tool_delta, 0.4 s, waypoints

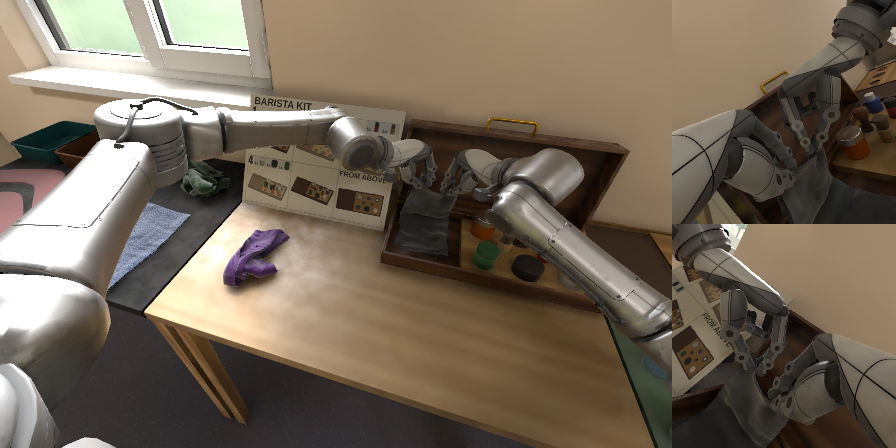R 262 404 579, -16 90 40, -19 -42 89, 0, tips 17 42 135, 27 52 135, 6 54 136, -11 46 60. L 201 402 596, 40 90 16, -74 43 -52, 0, tips 18 -45 133, 26 -62 135, 6 -59 134, -11 -47 60. Base. Head 17 41. Camera 548, 0 66 75, 100 0 0

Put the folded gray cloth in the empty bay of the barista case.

R520433551508504502501t503525489i495489495m499487493r500500500 L521565552494505497500t502482492i498512496m500508496r500500500 B500500500
